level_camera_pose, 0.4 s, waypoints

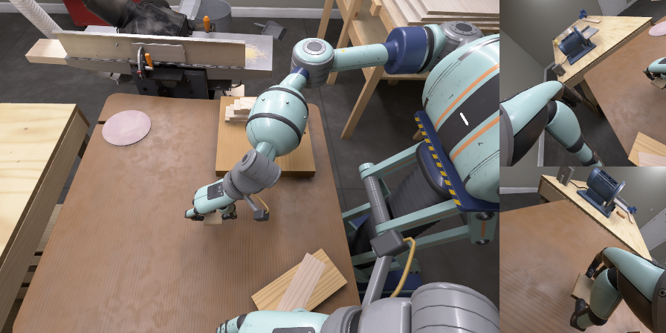R -75 623 261, -1 100 0, -100 -1 -7, 25, tips 16 19 106, 17 75 107, 7 45 64, -10 42 56. L 32 398 10, 1 100 0, 100 -1 1, 96, tips 15 12 123, 21 -106 124, 4 -106 125, -13 -107 122. Camera 659, 2 83 56, 100 -2 0
R481656315499600500400499493025t500500500i500500500m500500500r500500500 L508599253501600500600499501096t500500500i500500500m500500500r500500500

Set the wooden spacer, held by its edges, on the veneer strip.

R488651310500600500402500481010t501505499i500495499 L508599253500600500600500501096
